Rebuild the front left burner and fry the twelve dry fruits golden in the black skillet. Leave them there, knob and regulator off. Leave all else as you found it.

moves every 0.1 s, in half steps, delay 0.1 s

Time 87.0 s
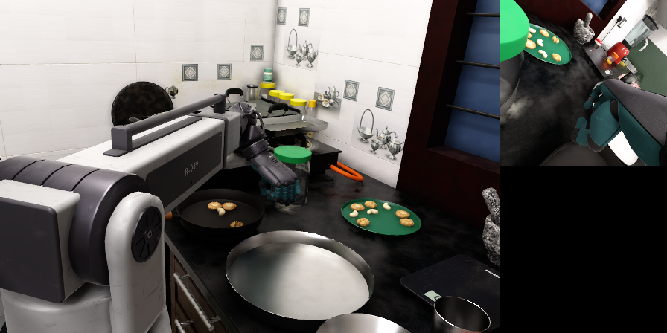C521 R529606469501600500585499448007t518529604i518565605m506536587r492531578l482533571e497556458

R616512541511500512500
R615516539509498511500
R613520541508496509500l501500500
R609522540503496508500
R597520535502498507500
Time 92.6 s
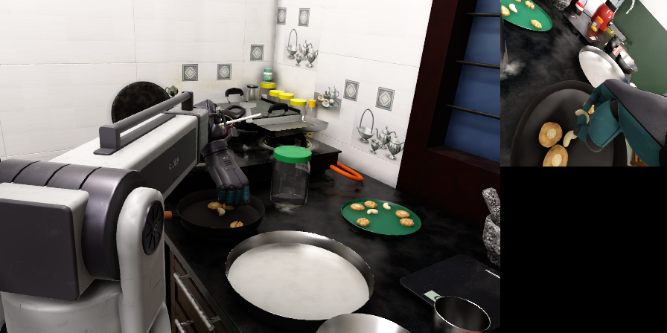C521 R489610466497600506566507425000t518536605i519557603m506533574r492529567l483531559e466558456

R465524491499502504500
R486516495t500503498i500498499m500500499
Rt500501499i500499500r500500499
R501502498t500499500i500501500m500500501r500500501l499500500
Rm500500501r499500500l499500500
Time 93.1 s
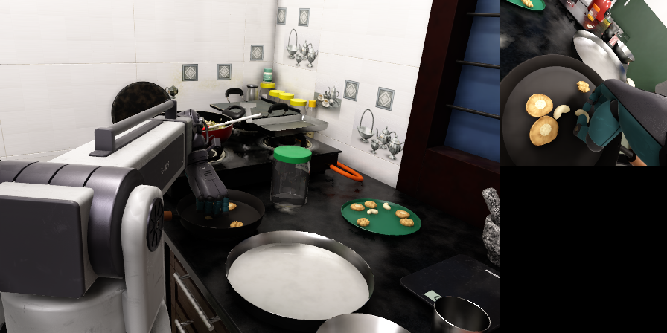C521 R482614464495600506565508424000t518536605i519557604m507533573r492529567l483531559e462561455

Rt500499500i500501500r500500499l501500500
Rt500498500i500502501r500500501l501500501
Rt500495501i499506501m500500505r500500504l501500504
Rt500493499i499508501m500502508r500500506l500500504
Rt500495500i499507501m500502506r500500505l500500506
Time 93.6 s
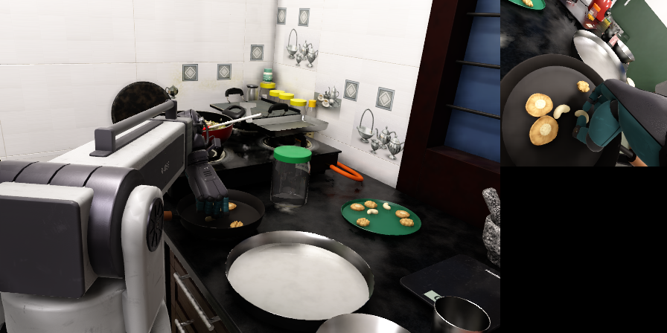C521 R482615464495600506565508424001t518532605i519562605m507533577r492529570l483531561e462561455

Rt499498499m500503505r500500504l500500505
Rm500501503r499502505l499501507
Rm500501503r500501502
Rm500501502r500501502l500501502
Rm500501502r500501501l500501502
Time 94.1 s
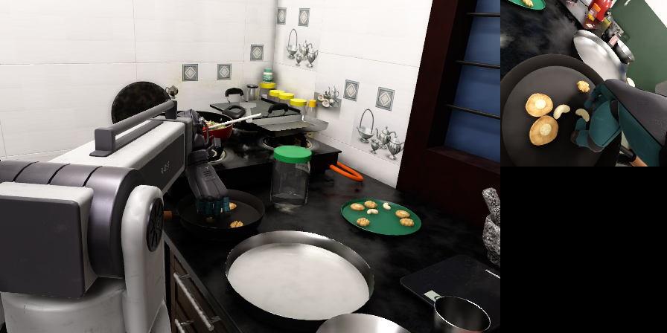C521 R482615464495600506565508424009t517528604i518567605m507536585r492531578l482532569e462561455

Rm500500502
hold
R503494500
R504490501t500498500i499501500
R514482502500502500500t500495500i499505500
R531476504500502497500
R557472508498504496500
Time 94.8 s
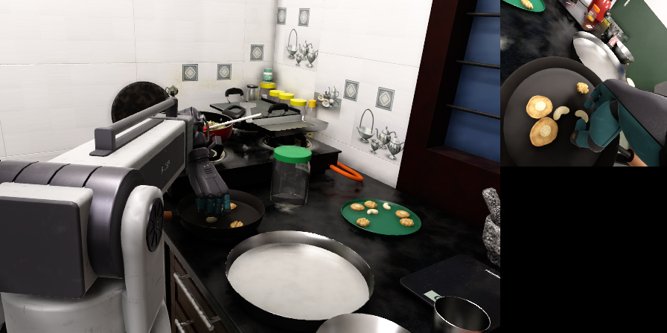C521 R485611465496600506564507424015t517524604i517571605m507536586r491532578l481532571e465558455

R583472512498506493500
R606476516499506492500
R620484515501508493500
R628492514501508496500
R631498514500506497500
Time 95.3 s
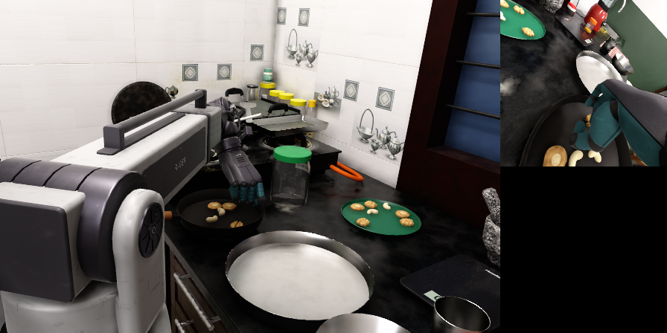C521 R509606468500600505560504420016t517523604i517572605m507536586r491532578l481532571e486555461

R633506515501506498500
R634512514
R634518514502502501500
R633520513
R631522514500500503500
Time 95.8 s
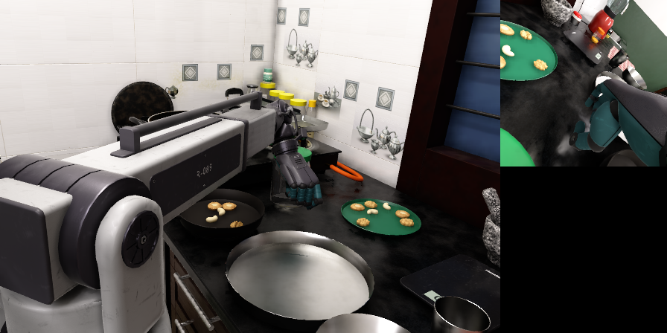C521 R543608472500600506557505418016t517523604i517572605m507536586r491532578l481532571e517557468

R628522514
R617522512499498502500
R600518511497498500500
R573514508496498499500
R547510504
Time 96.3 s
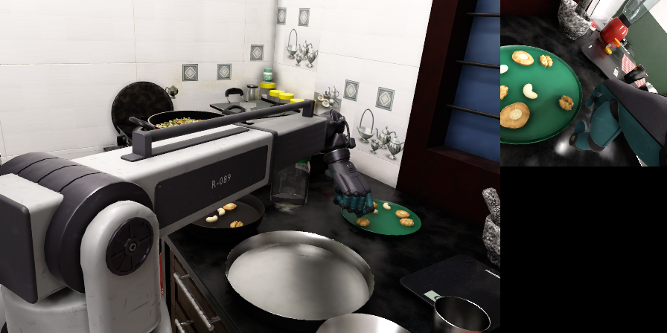C521 R573613475497600503557504418016t517523604i517572605m507536586r491532578l481532571e542561474

R523506501
hold
R501500498500500500500
hold
hold
R502508501
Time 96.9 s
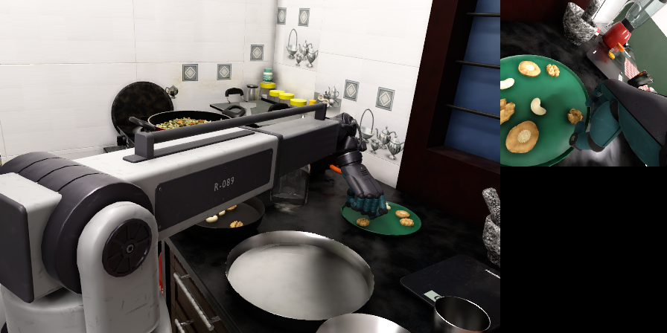C521 R577614476498600503558503418016t517523604i517572605m507536586r491532578l481532571e545562474

R503516503
R503524503
R503528503
R502522501
R501514498
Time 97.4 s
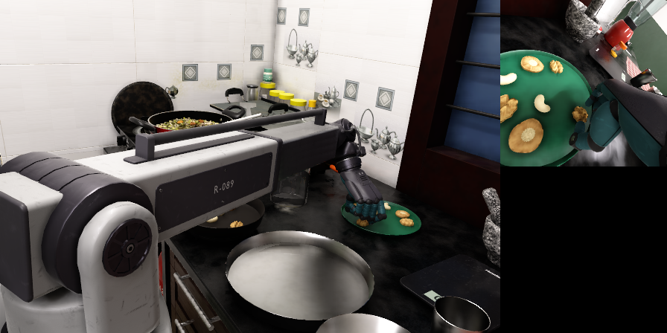C521 R577620477498600502558503418016t517523604i517572605m507536586r491532578l481532571e545567475

R501504498500498500500
hold
hold
R501500498t500502500i500498500
Rt500505500i501495500
hold
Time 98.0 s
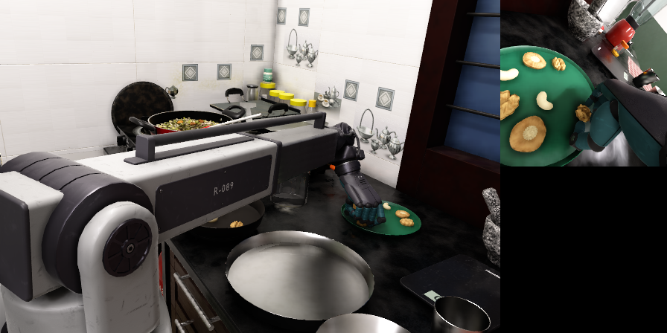C521 R577621477498600502558503419014t517524604i517571605m507536586r491532578l481532571e545568475

Ri500495500
Rt500502500i500495499
Rt500499499i500498499r500499499l501500500
Rt500502498i501497498m500499496r500499496l501499496
Rm500498496l502499496
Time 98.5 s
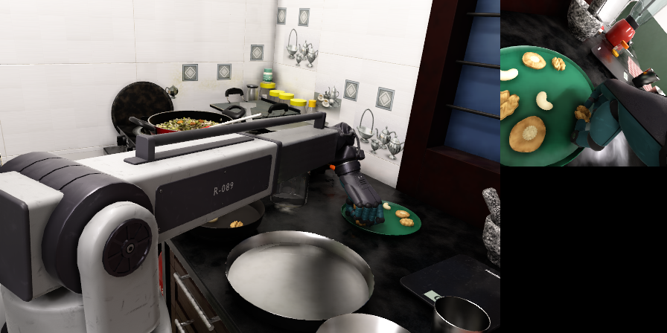C521 R577621476498600502558503419010t517526604i518567605m507536586r492531578l482532570e545568475

Rt501504499i501496499m500498496r500499496l502499496
Rt500503499m500498496r500499496l502500496
Ri500495498m500499496r500499496l501499496
Rm500499496r500499496l501499496
Rm500499496r500499496l500500497
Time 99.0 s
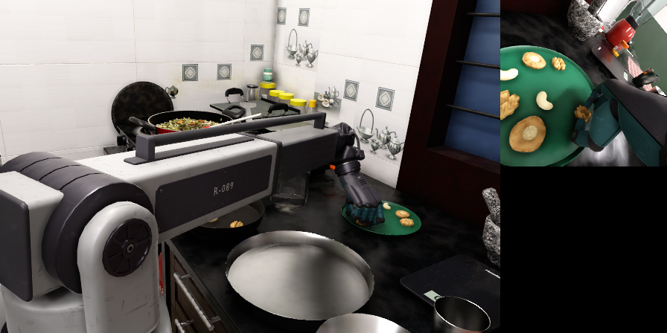C521 R577621477498600502558503419007t518528604i518566605m507533578r492530572l484530562e545568475

Rm500499496r500499496
R501492498m500500497r500499496l500501498
R501482498
R496470499m500500498r500500497
R484462500500502500500
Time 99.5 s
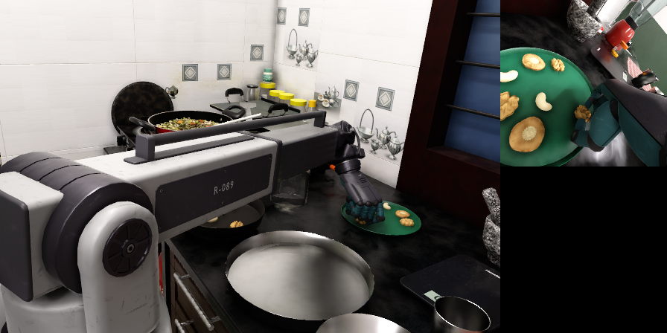C521 R577618476498600502558503419007t518528604i518566605m507533574r492528567l483531559e544565475

R463458500503504500500
R440458498504504501500
R413466496504504501500
R395474496503506503500
R382480498503506503500
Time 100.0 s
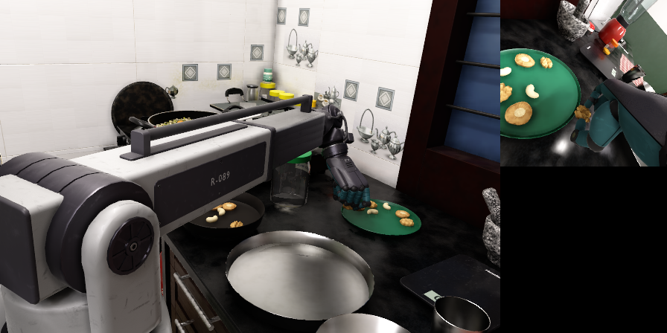C521 R561608476498600505556506417007t518528604i518566605m507532573r492529567l483531559e528556473

R379484498503506503500
R376484495503506500500
R376484495
R377486498500502500500
R379492498
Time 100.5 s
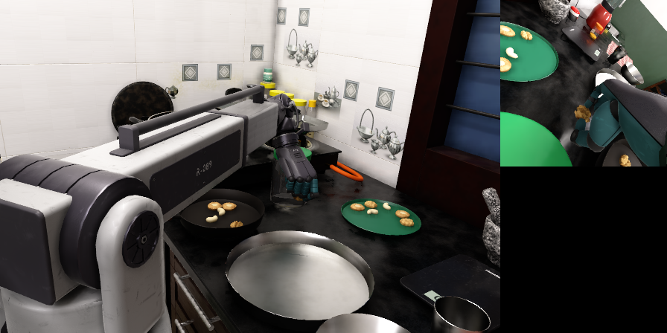C521 R529604475499600508552507415007t518528604i518566605m507532573r492529567l483531559e500552470

R387508499500502503500
R399524499
R421538500499502504500
R445544499499502507500
R470540498
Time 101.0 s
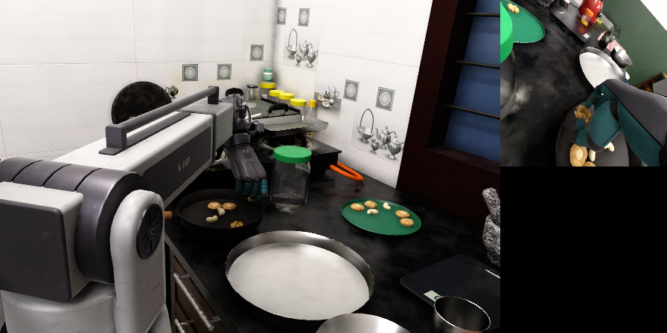C521 R503609475498600508551508414007t518528604i518566605m507532573r492529567l483531559e481558469

R487530499i501497499
R497518500t500501500i500499500r500500499
Rt500499500i500501500r500500501
Rr499500500
Rt500498500i500501500r500500499
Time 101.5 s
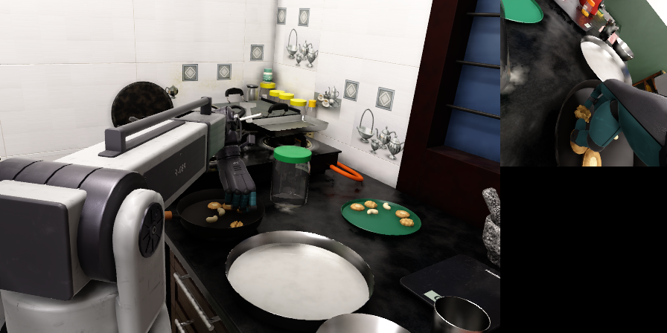C521 R499615475496600508550509414008t518527604i518567605m507532573r492529567l483531559e479561469

Ri500501500r500500499
Rt499497500i499503500m500501504r500501503l500500502
Rt499498500m500502508r500501506l499501505
Ri500502500m500502510r500501506l499500508
Rm499502508r499502507l499501507
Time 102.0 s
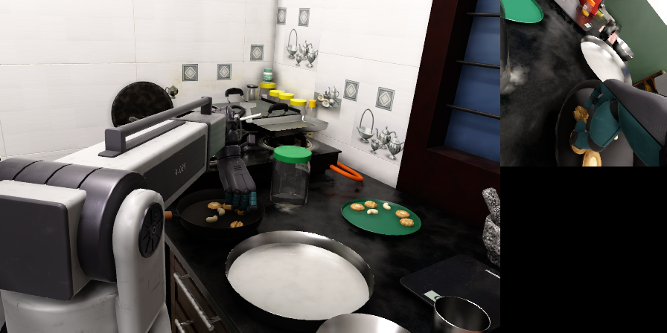C521 R499615475496600508550509414013t517524604i517571605m507534579r492529571l482532562e479561469

Rm500501503l500501506
Rm500501503
Rm500501503l500500503
Rr500500501
hold
Rm500501500
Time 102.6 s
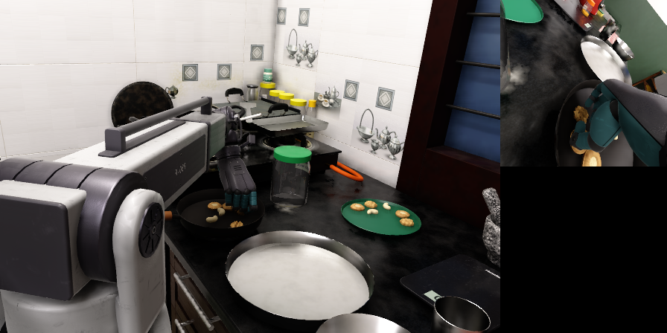C521 R499615475496600508550509414014t517524604i517571605m506536587r491531579l481532570e479561469

R503494500
R506486500t501502500i500498500
R513474501500496500500t501504500
R524466503502492501500t501506498i501494498m500499499r500500498l501500499
R544460504502486501500t500500499i500499500m500500501r500500499l501501500
R567462506503480503500t500501500i500499500m500500501
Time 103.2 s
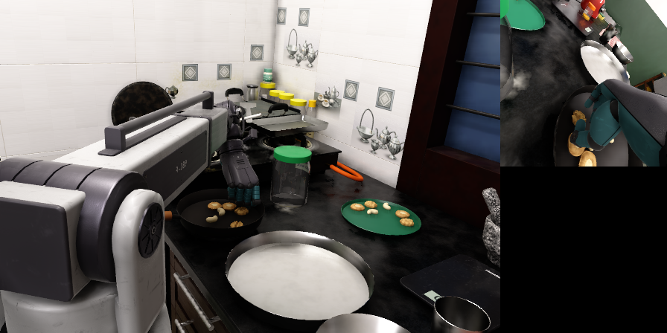C521 R503609476495600508553510416008t518529603i518567604m507536586r491531578l482532570e483555468

R588472508505474504500t500506498i501493497m500500498r500499498l501500499
R603484513505470504500t500499500i500499500m499500500r501500500l500500501
R610498514505466504500t500501500i500499500r500500499
R613508517505464504500t500498502i499503502m500500501r500500501
R613514520505464504500
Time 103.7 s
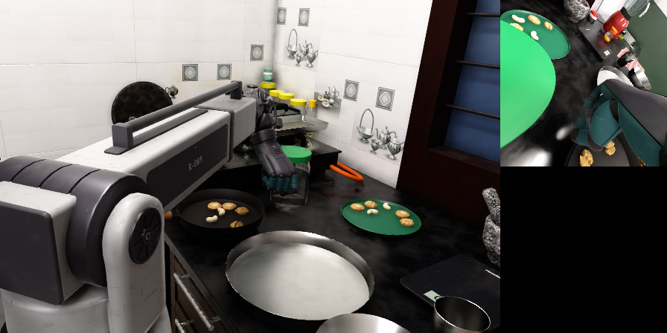C521 R527604479489599509573514433006t518530603i518565604m506536586r492531578l482532570e503551466

R613518522503464505500
R614520525503466505500r500500499
R611520528505466504500r500500499
R611518531506464502500
R611516534503462503500
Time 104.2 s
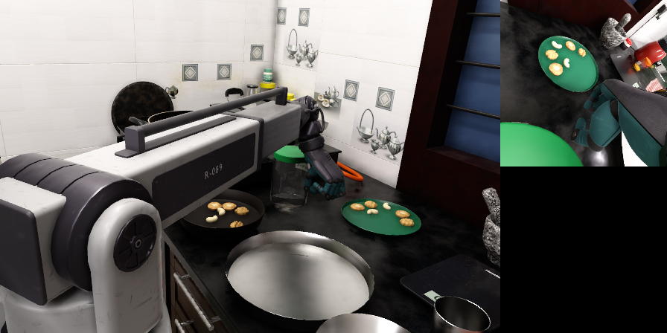C521 R556608486481598507589520460007t518529604i518566605m506536587r491531578l482532570e529554468

R609514537502464501500
R609512540502464501500
R609512540503464503500
R607512538504464501500
R596512533503468500500
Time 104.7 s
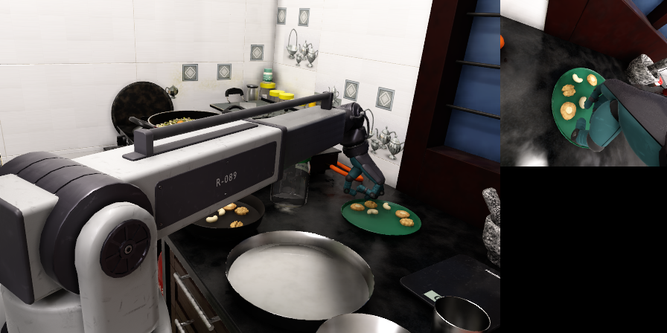C521 R584611495477597500597523491007t518529604i518566605m506536587r491531578l482532570e555556474

R580512527503474500500
R558510519503482500500
R538506512503488500500
R520502504
hold
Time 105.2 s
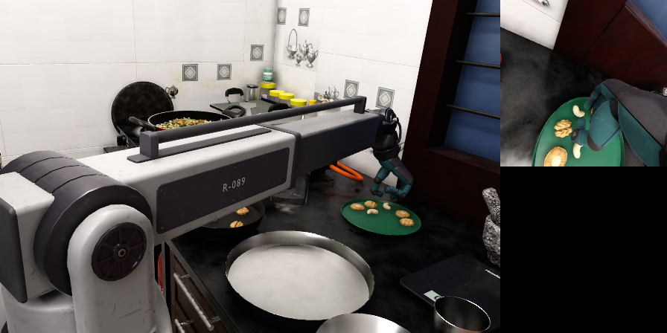C521 R600613501477597497597523510007t518529604i518566605m506536587r491531578l482532570e569558477

R501500498500500500500
R498500499
R498502499
R500508497
R501516496
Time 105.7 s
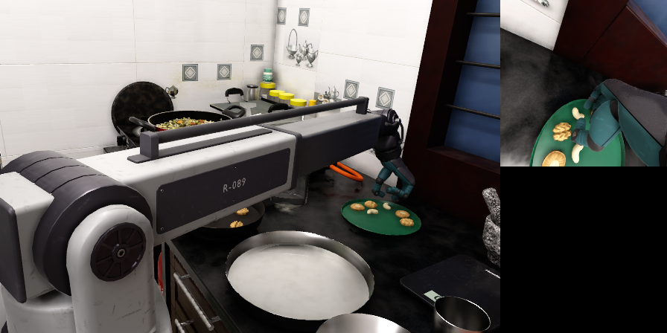C521 R600614501477597497597523510007t518529604i518566605m506536587r491531578l482532570e569559477

R501524496
R501528496
R503522497
R501514498
hold
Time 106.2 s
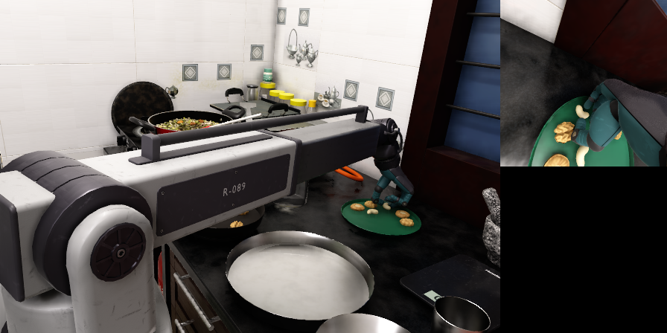C521 R600620500477597497597523510007t518529604i518566605m506536587r491531578l482532570e569564476

hold
Rt500502500i500499500
Rt500505500i501495500
hold
Ri501495499
Rt500502500i501495499
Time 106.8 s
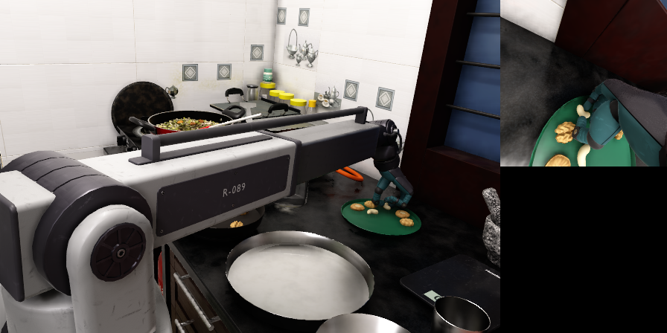C521 R600620500477597497597523510000t518534604i519561605m506536586r491531578l482532570e569564476

Ri501495499
Rt500502500i500495499
Rt500500499i500499499
Rt500502497i500498498m500500498r500500498l501500499
Rt500504497i500498498m500498496r500499496l501499496
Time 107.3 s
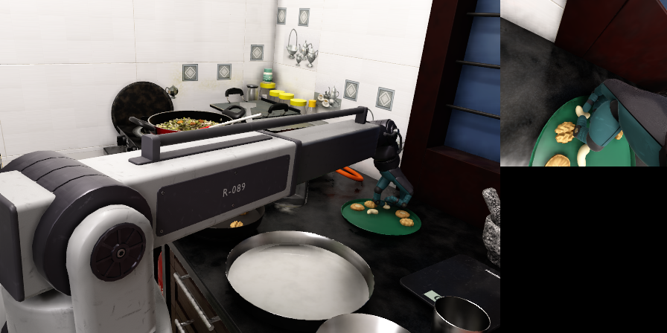C521 R600620500477597497597523510000t518535604i519556603m506536585r492531577l482532569e569564476

Rt500504498i500496498m500498496r500499496l502499496
Ri501496498m500498496r500499496l502499496
Rm500498496r500499496l501499496
Rm500499496r500499496l501499496
Rm500499496r500499496l501500497
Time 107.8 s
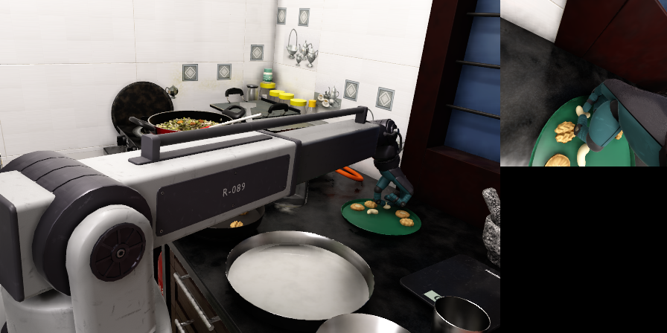C521 R600620500477597498597523510000t518536604i520557603m507533579r492529572l483530562e569564476

Rm500499496r500499496l501500498
R501496498
R501492498m500500497r500500496l500501498
R495484496500502500500
R485478492
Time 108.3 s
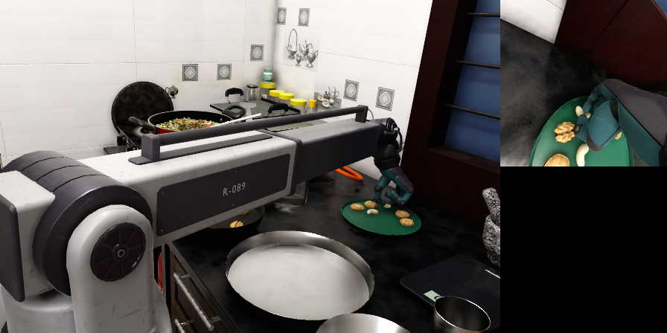C521 R599617500477597498597523509000t518536604i520557603m507532574r492529567l483531559e568562476

R465474488500506500500m500500498r500500497
R444474482500508500500
R419476474498512499500
R400480468498514499500
R389484466498516499500
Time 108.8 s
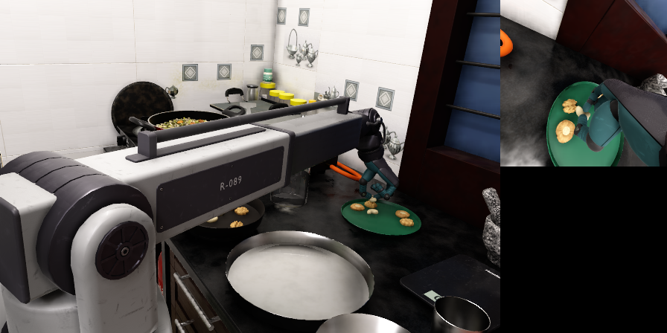C521 R583612495478598499598522501000t518536604i520557603m507532573r492529566l483531558e551557471

R384486465496516499500
R384486462496516499500
R384486462497514497500
R384484462497514497500
R383484464495514496500
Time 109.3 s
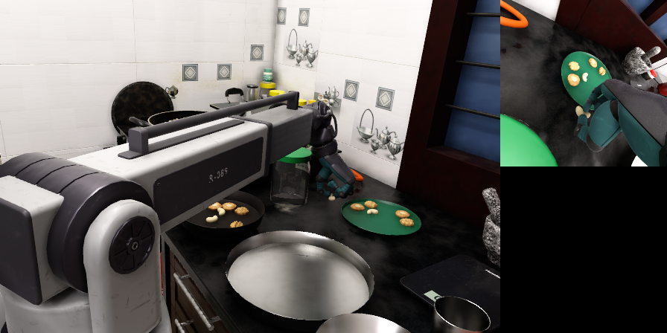C521 R549608484482598500597518486000t518536604i520557603m507532573r492529566l483531558e522554463

R383484464497514495500
R384484462500512494500
R385486461501512496500
R385492461500512497500
R385500461501510498500
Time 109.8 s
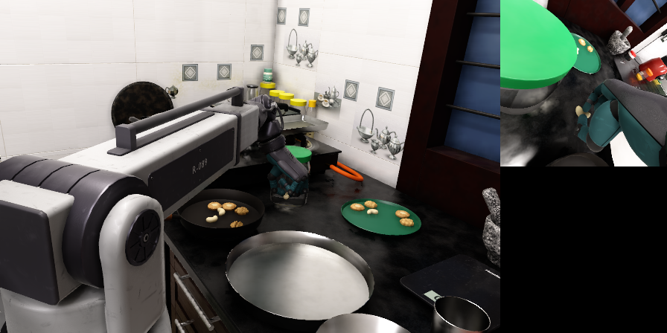C521 R521605476487599502596513476000t518536604i520557603m507532573r492529566l483531558e492552454

R387510459502510501500
R395520461502510504500
R408530465502508504500
R430534471500506506500
R450532478500506506500
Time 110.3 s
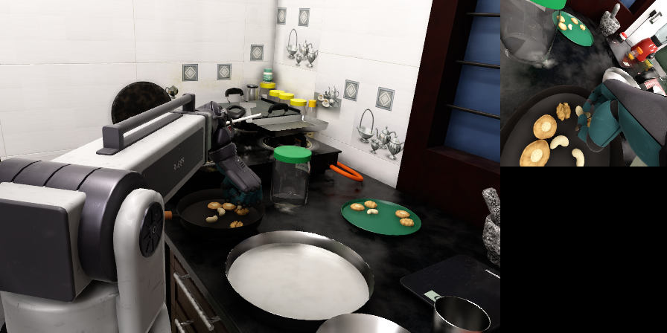C521 R495611466486599505594515469000t518536604i520557603m507532573r492529566l483531558e471556444

R472524489500504506500
R488516495t500502498i500497499
R498508499t500501499i500499499r500500499
Rt500499500i500501500r500499500l499500500
R503500500r499500500l499500500
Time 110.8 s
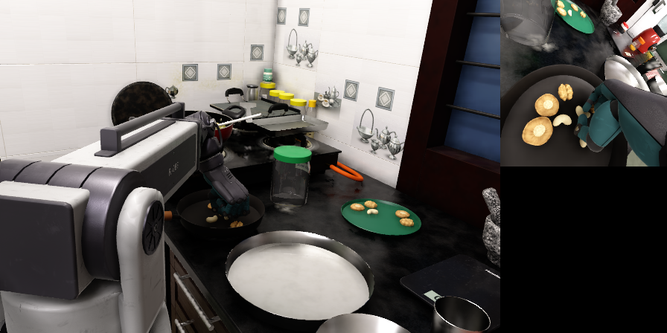C521 R491615464484599506593517467000t518536604i519557603m507532573r492529566l483531558e469559442

Rt500498500i500501500r500501500l501500500
Rt500496500i499504501m500500505r500500503l500500502
Rt500493501i499508501m500502507r500501505l500500507
Rt500493501i499508501m500501506r499501506l500500505
Rt500496500m500501503l500500506
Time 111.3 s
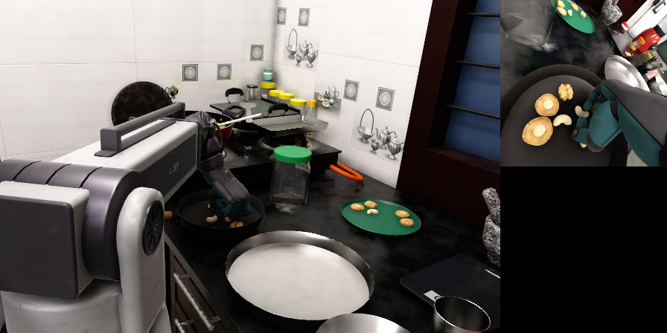C521 R491615465484599506593517467005t518529605i518565605m507534579r492530572l482531563e469559442

Rt500499499m500501503r500501503l500501503
Rm500501503r500501503
Ri499501500m500501503r500501503l500501502
Rm500501503l500501502
Rm500501503r500500502l500501504
Rm500501503
Rm499501503
R503496500
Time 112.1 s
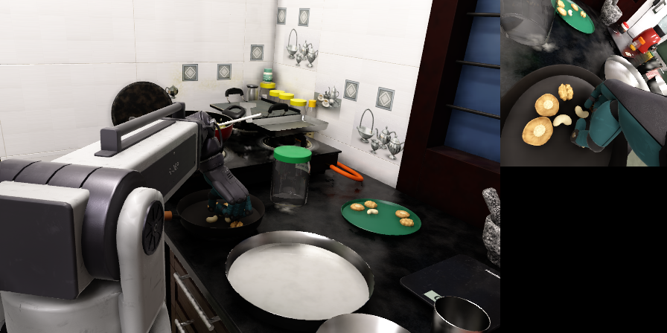C521 R491615465484599506593517467009t518528604i518568605m507535585r491531578l482533570e469559442

R504490501t500498500i500502500m500501501
R513480503t499494500i499505500
R526472510500500497500t499493501i499506500
R548468518501500493500
R570466527501502490500
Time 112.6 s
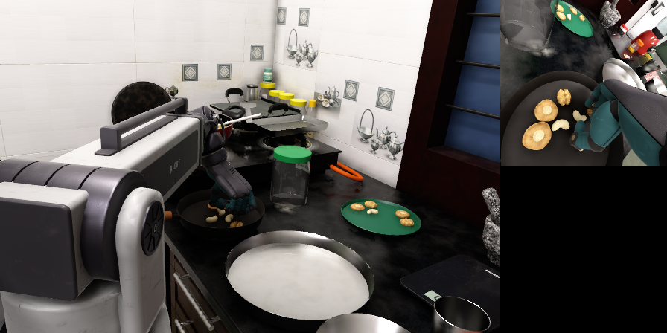C521 R496609467486599506593515467019t517521605i517574605m507537587r491531578l482533570e472555445

R594472535499504492500i500501500
R609480540499504492500
R618492542
R623500542503502497500
R624508540503504500500
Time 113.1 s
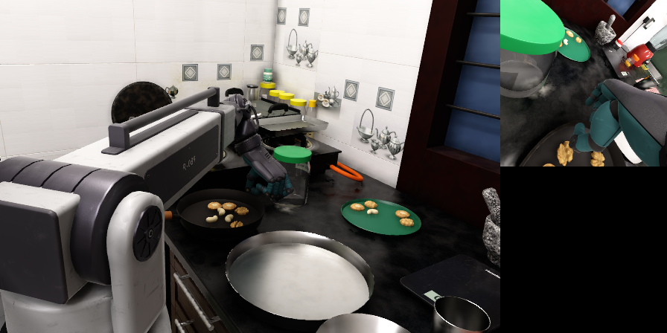C521 R521605476492599506593510465020t517521605i517575605m507537587r491531578l482533570e493553457

R624512540
R623516542503500503500
R622518543
R622518546
R622518546501498498500
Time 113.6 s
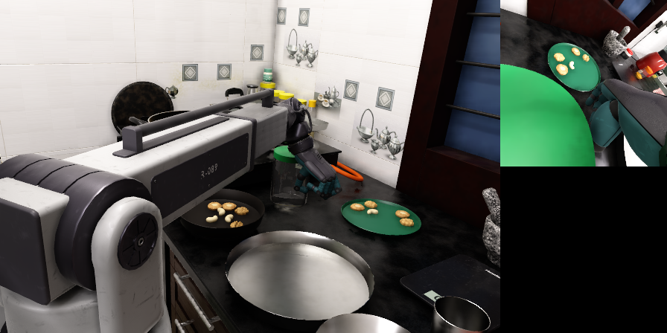C521 R553608487490599507592512464020t517521605i517575605m507537587r491531578l482533570e522555469

R621518547500496500500
R618518548498496499500
R605518544497496497500
R587516537497496497500
R563510526498498499500
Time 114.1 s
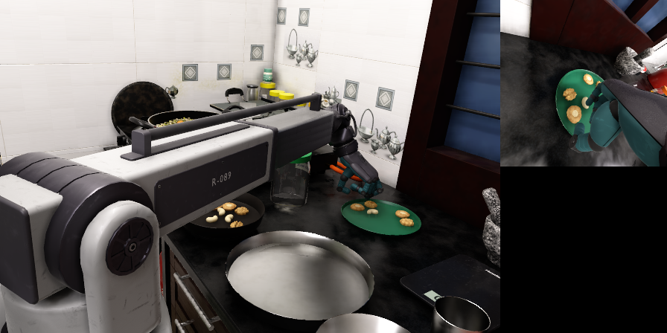C521 R584613500490599504594511466020t517521605i517575605m507537587r491531578l482533570e548559483

R541506517498498499500
R520504507
hold
hold
hold
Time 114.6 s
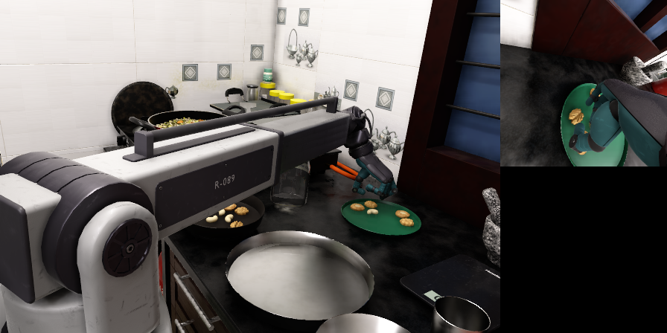C521 R590614503490599503594510467020t517521605i517575605m507537587r491531578l482533570e553560486

hold
R501508498
R500518497
R500526497
R500528497
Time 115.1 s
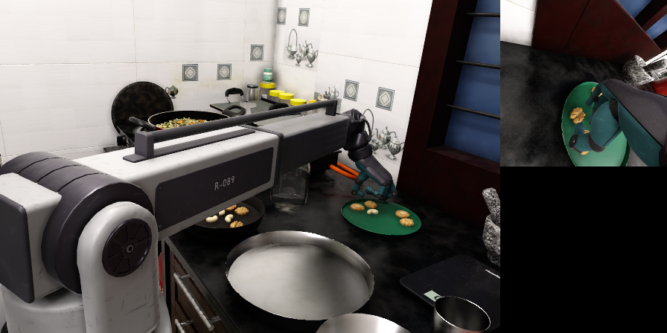C521 R589617502490599503594510467020t517521605i517575605m507537587r491531578l482533570e553563486

R501522498
R501512498
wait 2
Rt500501499i500499500
Rt500505499i500496500
hold
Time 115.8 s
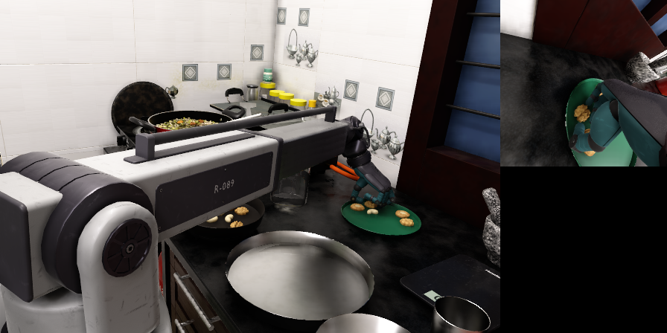C521 R589620502490599504594510467019t517522605i517574605m507537587r491531578l482533570e553566486

R501500498t501504499i501496500
Rt501503500i501496500
R501500498i500496500
Rt500499500i500499500m500500499r500500499
Rt499502499i500497499m500498496r500499496l501499497
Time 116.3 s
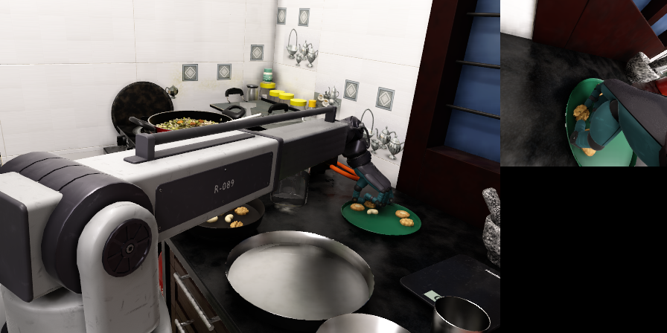C521 R589620502490599504594510467012t518526605i517569605m507537587r491531578l482533570e553566485

Rm500498496l501499496
Rt500505498i501495498m500498496r500499496
Rm500498496r500499496l501499496
Rm500498496r500499496l501500496
Rm500499496r500499496l501500496
